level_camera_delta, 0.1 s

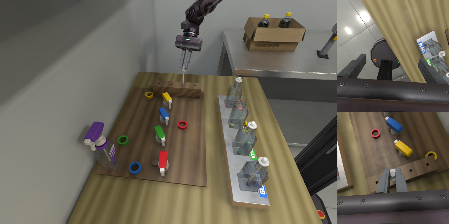R 64 387 686, -22 82 -53, -92 0 38, 11. L 363 236 53, 0 100 0, -74 0 67, 110. Base. Camera 562, -1 70 71, 100 2 0

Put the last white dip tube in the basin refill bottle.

R501476501500500500496 L500500500500500500500 B500500500
